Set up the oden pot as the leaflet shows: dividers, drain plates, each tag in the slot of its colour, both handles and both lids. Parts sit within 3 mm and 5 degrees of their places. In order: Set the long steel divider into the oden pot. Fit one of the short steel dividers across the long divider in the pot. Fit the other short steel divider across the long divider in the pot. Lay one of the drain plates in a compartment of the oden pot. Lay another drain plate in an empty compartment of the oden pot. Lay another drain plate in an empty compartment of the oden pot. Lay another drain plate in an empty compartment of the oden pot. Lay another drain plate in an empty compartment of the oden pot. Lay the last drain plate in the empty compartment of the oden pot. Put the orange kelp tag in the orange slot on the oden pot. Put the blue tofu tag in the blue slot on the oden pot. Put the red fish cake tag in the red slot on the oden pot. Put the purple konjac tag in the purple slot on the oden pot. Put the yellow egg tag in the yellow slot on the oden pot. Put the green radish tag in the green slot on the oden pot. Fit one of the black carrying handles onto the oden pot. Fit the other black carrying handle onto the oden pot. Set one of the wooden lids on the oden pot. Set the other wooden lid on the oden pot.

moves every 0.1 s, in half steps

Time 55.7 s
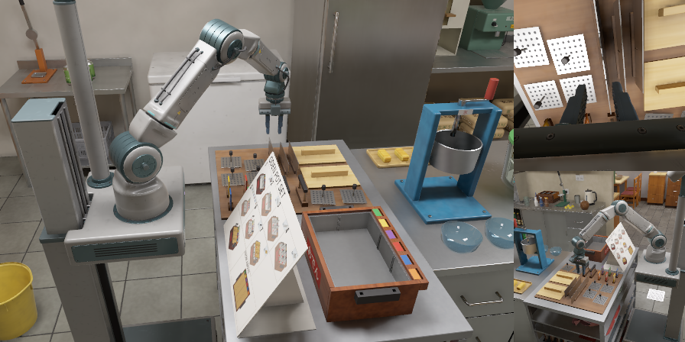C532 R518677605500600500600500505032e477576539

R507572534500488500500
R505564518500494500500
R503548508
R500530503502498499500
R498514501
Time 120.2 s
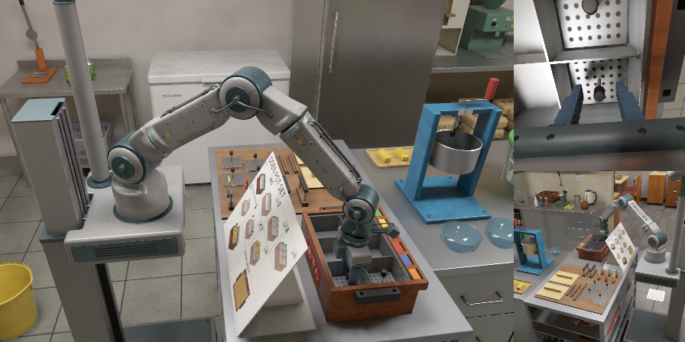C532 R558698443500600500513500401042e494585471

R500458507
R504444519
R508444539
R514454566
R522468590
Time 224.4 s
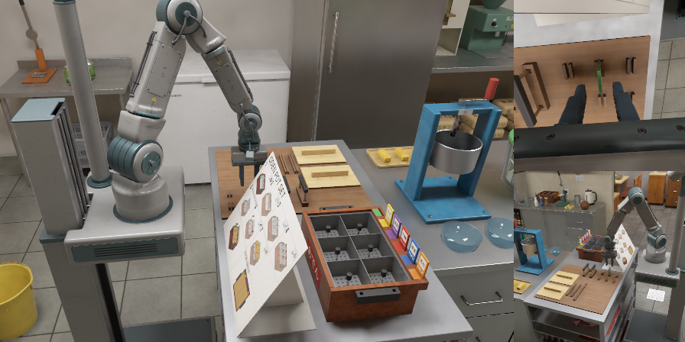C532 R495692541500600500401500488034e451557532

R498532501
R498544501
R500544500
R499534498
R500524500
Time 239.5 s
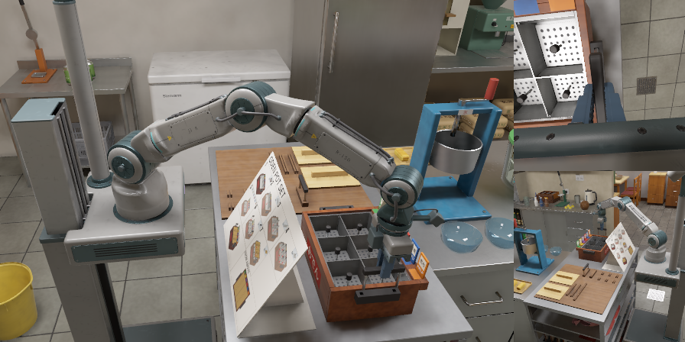C532 R572676426500600500511500401013e498591467

hold
R500500500
R497502500
R497508500
R500510500501500502500
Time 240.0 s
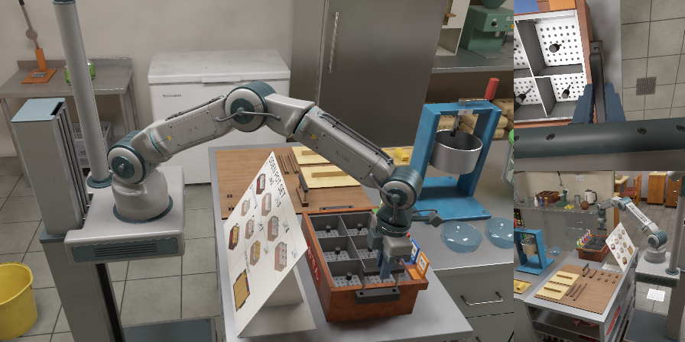C532 R571677426500600500512500401013e498591467

R500512500501498502500
R500512500
R498510501
R498510501
R500512500
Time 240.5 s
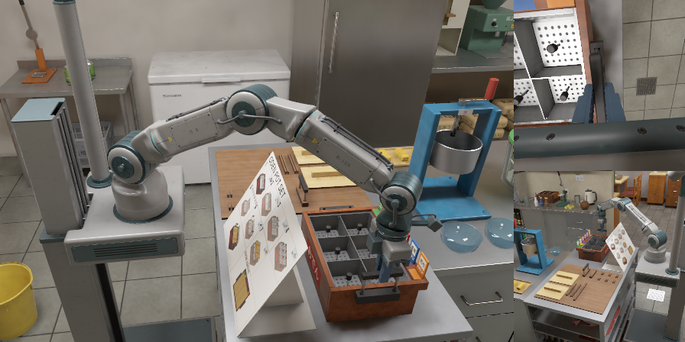C532 R571680426500600501513501401013e499593467

R500514500
R500512500
R500510500
R500512500
R500512500
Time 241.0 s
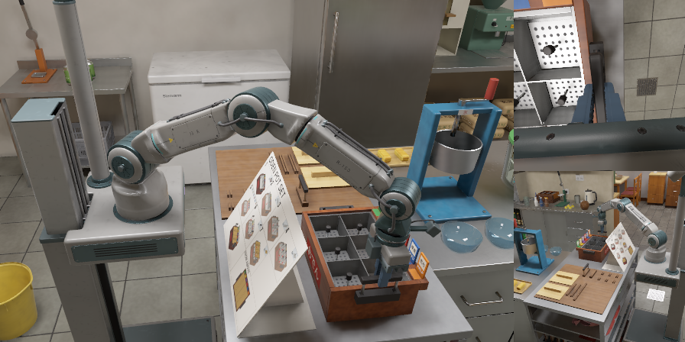C532 R571683426499600501513501401013e499594467

R500510500
R500506500
hold
hold
R500500500
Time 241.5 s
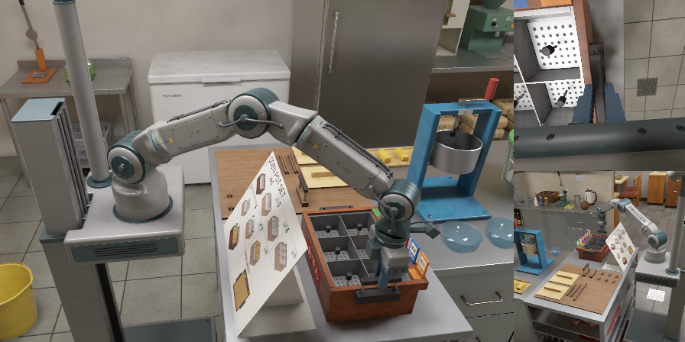C532 R571684426499600501513501401013e500595466

hold
hold
hold
R500500500500500500529
hold
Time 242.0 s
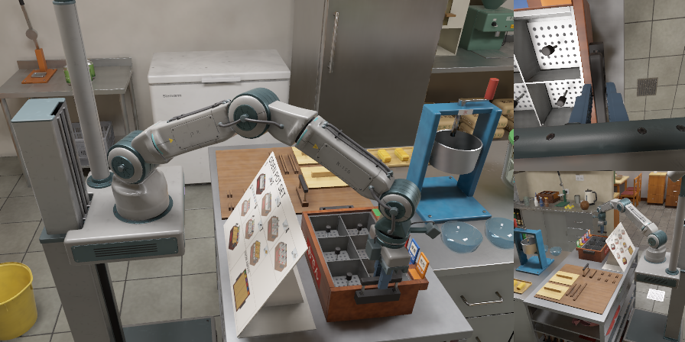C532 R571684426499600501513501401033e499595466

hold
hold
R500494500
R500478500
R499464506
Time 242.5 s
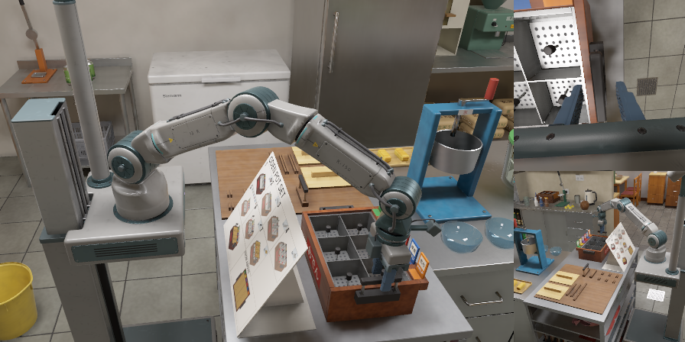C532 R571681426499600501513501401042e499594467

R495460521500502500500
R488466542500506500500
R483474570500516500500
R477486589500524500500
R476494598500532500500
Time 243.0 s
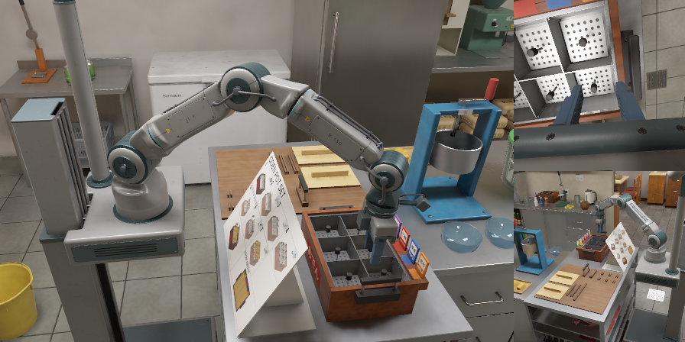C532 R568675442500600501500501400042e495583476

R477500597500536500500
R476502595500536500500
R476506595501536502500
R478506594503536500500
R477506592500536500500
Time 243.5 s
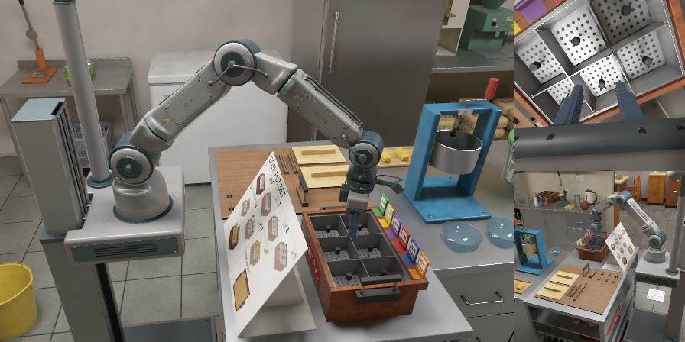C532 R562676466500600501468501405042e490574491

R477506592500536500500
R476506595500536500500
R478508594501536502500
R478508594501536502500
R478506594500536500500
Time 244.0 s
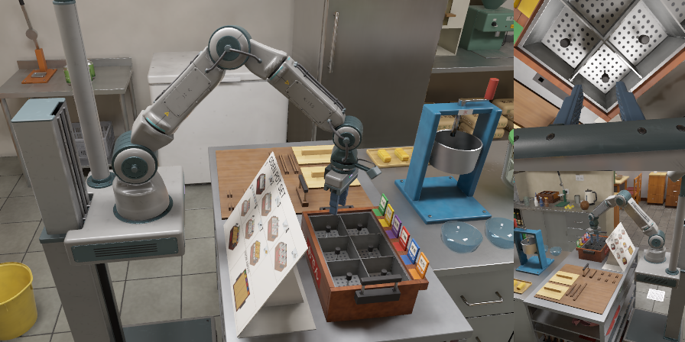C532 R556678491500600501439500421042e485570505

R476506595500536500500
R475506593500538500500
R477506592500538500500
R477506592500536500500
R476506595503536500500e480502558
